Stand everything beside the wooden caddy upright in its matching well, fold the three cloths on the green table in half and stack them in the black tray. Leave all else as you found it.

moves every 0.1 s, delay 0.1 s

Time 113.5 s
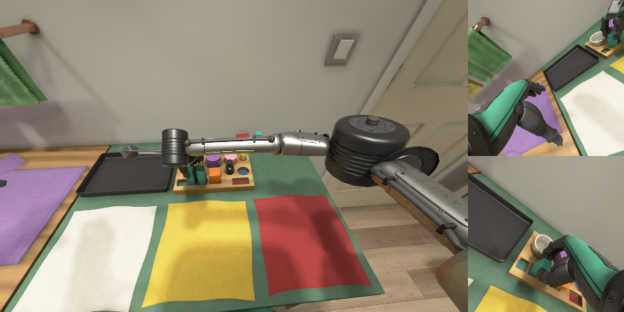C544 R467603338498600503492497600020t516529624i524565625m506564625r490543556l478541551e554546301 L388566283500600500509500400096t515512623i521394624m504394625r487393622l472396602e386538177 E495536

Rt500499500i500502500m500501500
Rt500499500i500502500m500502500
Rt500498500i500503500m500503500
Rt500494500i500506500m500506500r500499502l500499501
Rt500493500i500506500m500507500r500498504l500499503
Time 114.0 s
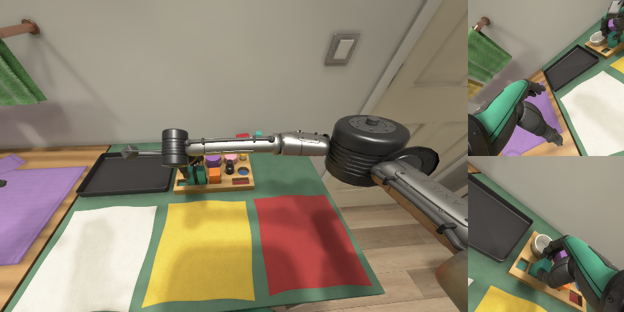C544 R467603338498600503492497600025t516527625i524567625m506567625r490543556l478541551e554546301 L388566283500600500509500400096t515512623i521394624m504394625r487393622l472396602e386538177 E495536

Rt499495500r500497505
Rr500499506l501499505
hold
Rr500500504l500500503
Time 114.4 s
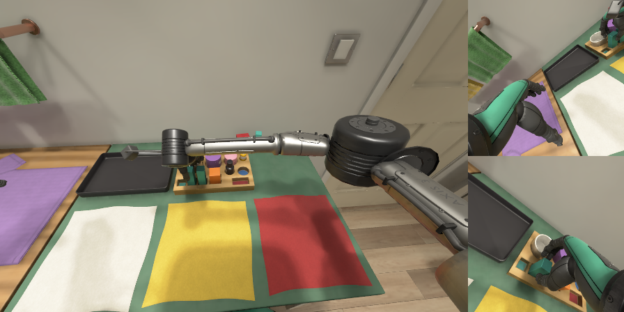C544 R467603338498600503492497600038t515520625i524573625m506574625r490540562l478540555e554546301 L388566283500600500509500400096t515512623i521394624m504394625r487393622l472396602e386538177 E495536

Ri499500500l500500502
Rr500500502l500500502
hold
Rr500500501
hold
Rl501499501
R500498500
R500496500
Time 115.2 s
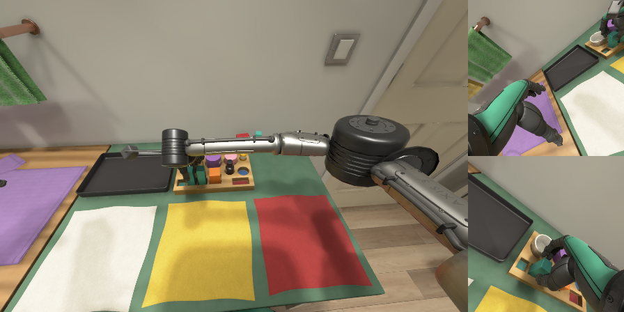C544 R467603338498600503492497600038t515520625i523573625m506574625r490540566l478539559e554546301 L388566283500600500509500400096t515512623i521394624m504394625r487393622l472396602e386538177 E495536

R500492500
R501488500
R501483500
R502478501
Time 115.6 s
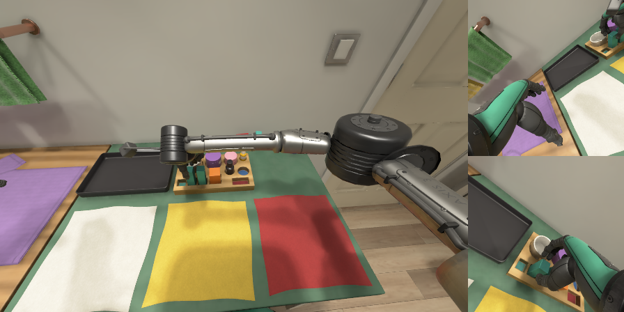C544 R467600338498600503492497600038t515520625i523573625m506574625r490540566l479539560e554545301 L388566283500600500509500400096t515512623i521394624m504394625r487393622l472396602e386538177 E495536

R508478507
R517483514500502500500
R524489520
R527495522500503500500e519494500
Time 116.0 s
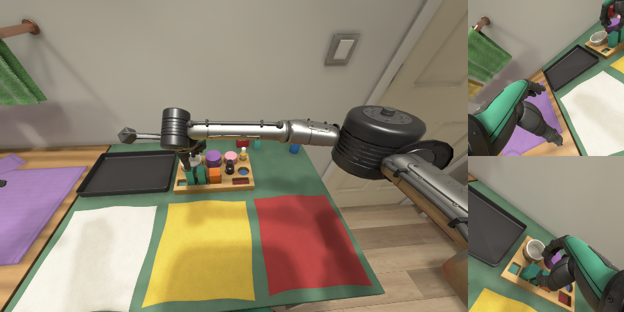C544 R468593345498600503493497600038t515520625i523573625m506574625r490540566l479539560e555543305 L386567287500600500509500400096t515512623i521394624m504394625r487393622l472396602e384539181 E495536

R528499524500503499500
R529500524500503499500
R528500524500503500500
R529500524500503500500
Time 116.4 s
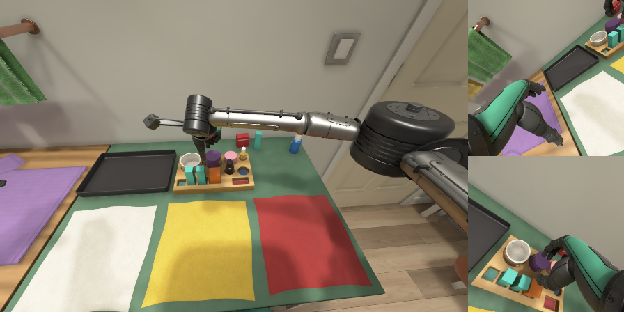C544 R481591350498600503497497600038t515520625i523573625m506574625r490540566l479539560e564540301 L388566283500600500509500400096t515512623i521394624m504394625r487393622l472396602e386538177 E495536

R529500524500503500500
R528499524500503500500e514497497
R528500524500503499500t500499500i500501500e513496497
R528499524501503499500e512497497
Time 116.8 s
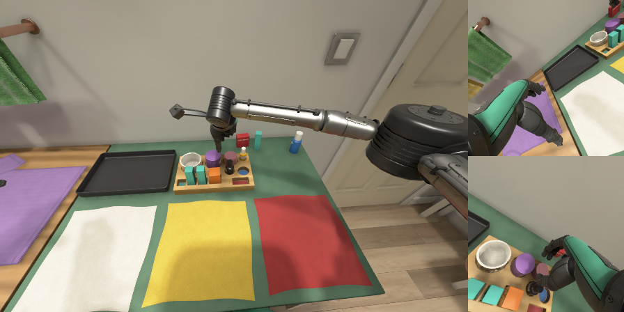C544 R492591360498600503501497600038t515520625i523573625m506574625r490540566l479539560e571540300 L388566283500600500509500400096t515512623i521394624m504394625r487393622l472396602e386538177 E495536

R529500524501503500500e513500497
R528499524500503500500e511499497
R529500524500503500500
R528499524500503500500m500501500
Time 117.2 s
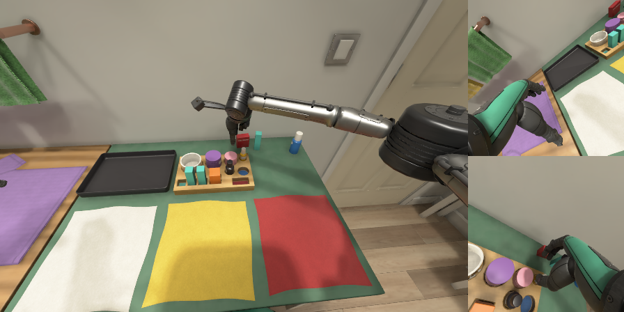C544 R504591369499600503505497600039t515519625i523574625m506574625r490540566l479539560e576540299 L388567283500600500509500400096t515512623i521394624m504394625r487393622l472396602e386538177 E495536

R528500524501503500500
R528499524501503499500
R529500524500503499500
R528500524500503500500
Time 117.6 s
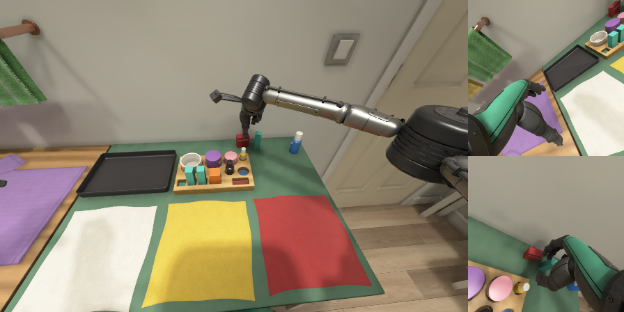C544 R515591379500600504509496600040t515519625i523574625m506575625r490540566l479539560e578540298 L388566283500600500509500400096t515512623i521394624m504394625r487393622l472396602e386538177 E495536

R526505522500503500500
R523511520501503500500e500501500
R517518514
R509522507
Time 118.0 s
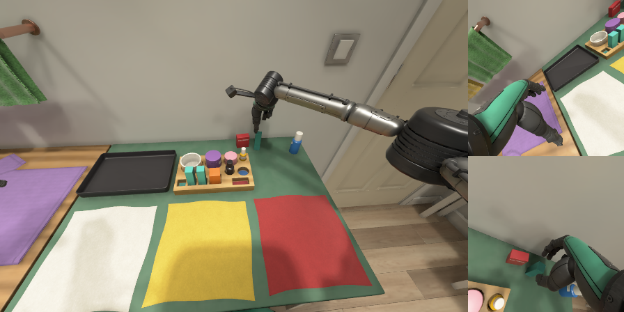C544 R526593388500600503513497599040t515519625i523574625m506575625r490540566l479539560e579541298 L388566283500600500509500400096t515512623i521394624m504394625r487393622l472396602e386538177 E495536

R502522502
R500519500
R500513500
R500509499
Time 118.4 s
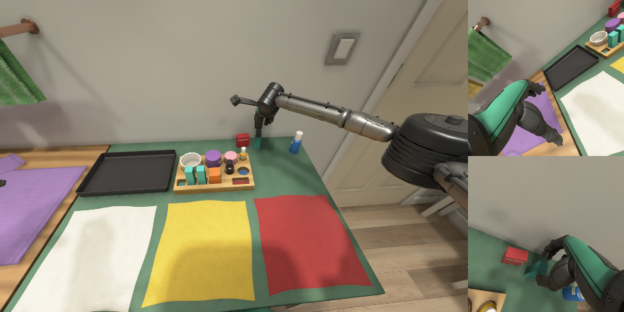C544 R528601390500600504513496599040t515519625i523574625m506575625r490540566l479539560e578544298 L388566283500600500509500400096t515512623i521394624m504394625r487393622l472396602e386538177 E495536

R500504500
hold
hold
Rt500501500m500499500
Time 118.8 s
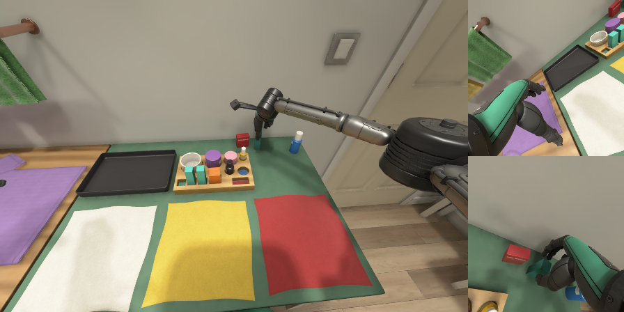C544 R528604390500600504513496599040t515519625i523574625m506575625r490540566l479539560e577545298 L388566283500600500509500400096t515512623i521394624m504394625r487393622l472396602e386538177 E495536

Rt500506500i500495500m500495500
hold
Rt500505500i500495500m500495500
Rt500505500i500495500m500495500
Rt500504500i500495500m500495500
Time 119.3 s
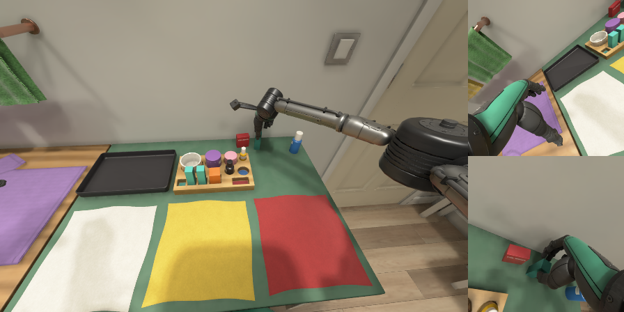C544 R528604390500600504513496599027t515526625i523568625m506568625r490540566l479539560e577545298 L388566283500600500509500400096t515512623i521394624m504394625r487393622l472396602e386538177 E495536

Rt500505500i500495500m500495500
Rt500502500i500495500m500494500
Rt500504499i500499499m500498499
Rt501511497i500496499m500496498r500500498l500501498
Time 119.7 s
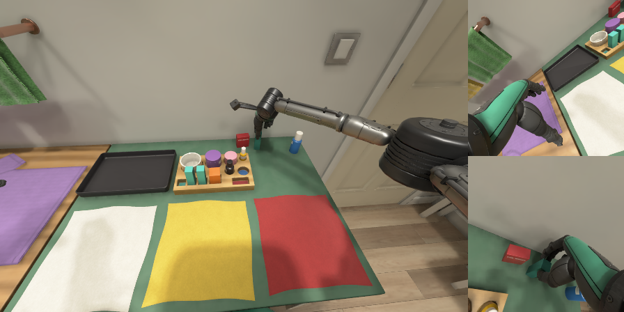C544 R528604390500600504513496599022t515527625i524564626m507564626r490540566l479539560e577545298 L388566283500600500509500400096t515512623i521394624m504394625r487393622l472396602e386538177 E495536

Rt501518495i499494498m499494497r500500497l500500497
Rt501518494i499492498m499492497l501500497
Rt501518495i499491498m499491497r500500497l501500497
Rr500500497
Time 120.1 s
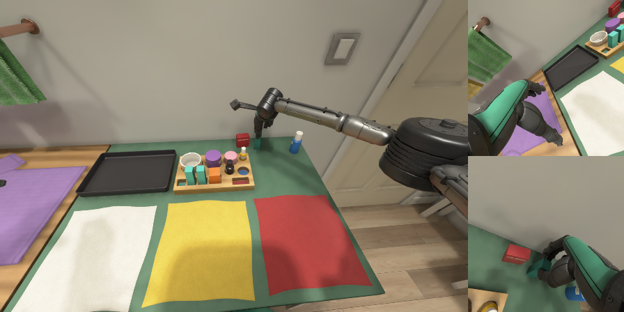C544 R528604390500600504513496599020t515530624i524565625m506565625r490540563l479539557e577545298 L388566283500600500509500400096t515512623i521394624m504394625r487393622l472396602e386538177 E495536

Ri499491497l500500498
Rr500500497l500500498
hold
Rr500501497l500501498
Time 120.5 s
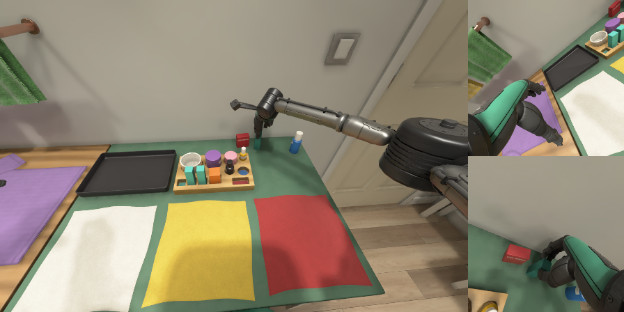C544 R528604390500600504513496599020t515529624i524564625m506564626r490540559l479539553e577545298 L388566283500600500509500400096t515512623i521394624m504394625r487393622l472396602e386538177 E495536

hold
R500498500
R500494500r499501498l500501499
R500489500
R500484500
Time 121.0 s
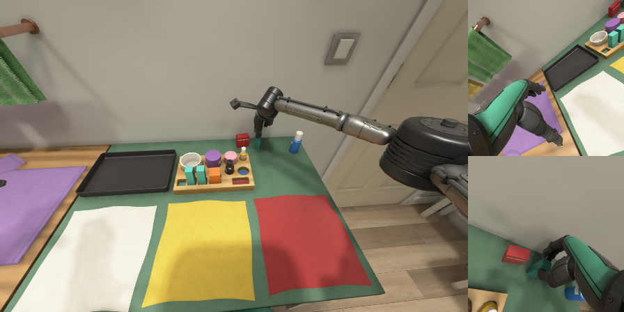C544 R528602390500600504514496599020t515529624i524564625m506564626r490542557l478541552e578544298 L388566283500600500509500400096t515512623i521394624m504394625r487393622l472396602e386538177 E495536

R500478500r500502499l500501499
R500473500
R500468500
R500465500e501483501
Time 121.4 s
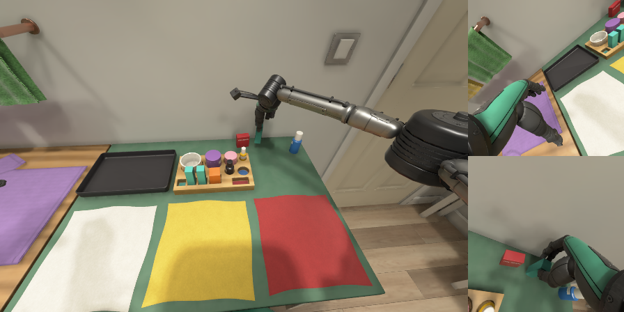C544 R528594390500600504514496599020t515529624i524564625m506564626r490543556l478542551e579542298 L388566283500600500509500400096t515512623i521394624m504394625r487393622l472396602e386538177 E495536

R499462499e501481501
R496464496
R487473490499499500500
R478483483499498500500
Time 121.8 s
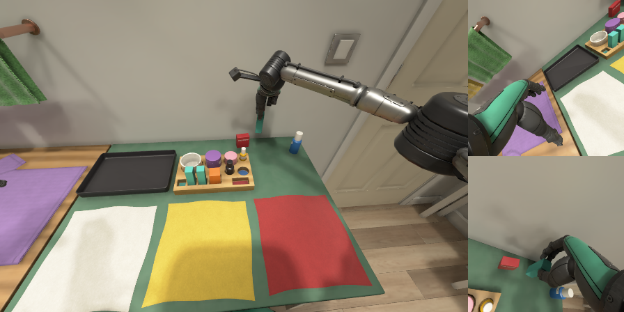C544 R526579388500600504513496599020t515529624i524564625m506564626r490543556l478542551e579534298 L388566283500600500509500400096t515512623i521394624m504394625r487393622l472396602e386538177 E495536

R471493479499497499500
R469497477500497499500
R468500476500497500500
R468500476500497501500e493497502
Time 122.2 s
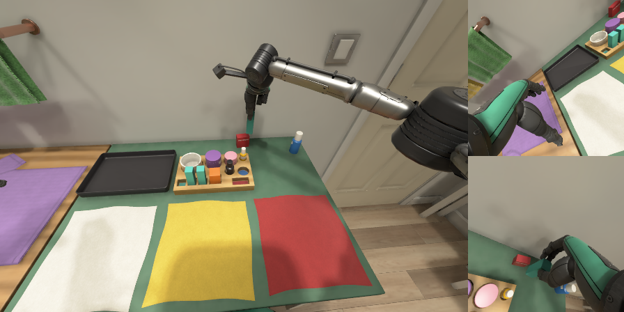C544 R516577381501600504510496599020t515529624i524564625m506564626r490543556l478542551e577534299 L388566283500600500509500400096t515512623i521394624m504394625r487393622l472396602e386538177 E495536

R469500477499497500500
R469499477500497500500
R469500476500497500500
R469500477500497500500
